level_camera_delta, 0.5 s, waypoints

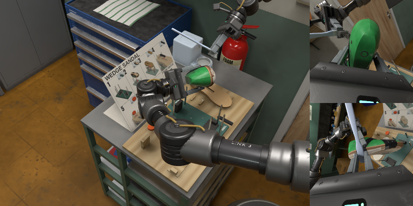R 214 661 859, -59 59 -55, -10 62 77, 17. L 161 745 799, 92 1 39, 25 76 -60, 73. Base. Camera 1096, 0 74 67, 100 0 0

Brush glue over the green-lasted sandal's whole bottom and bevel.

R486496447510513493483 L500499499501500500490 B500500500
